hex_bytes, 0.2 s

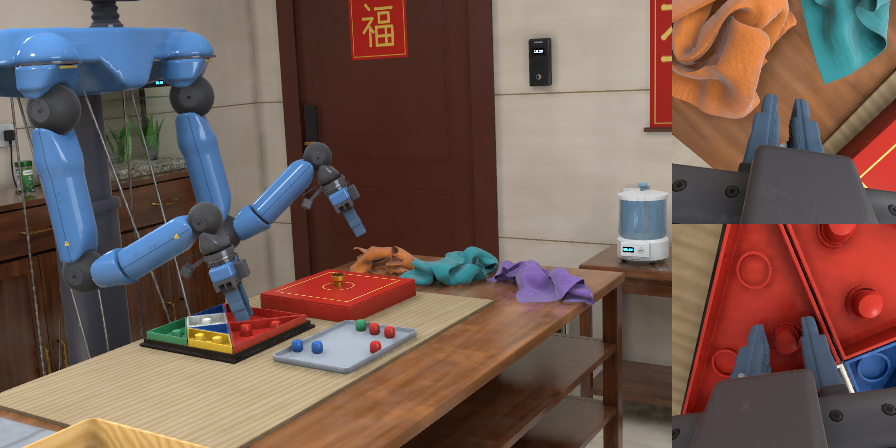R -232 521 1866, 30 95 -2, -9 0 -100, 30. L 36 434 2312, 44 90 1, -2 2 -100, 13. Base. Camera 1386, -1 18 98, 100 6 0

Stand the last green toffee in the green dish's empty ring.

8247FF792800800800ADE800800800800800800DB5800800800
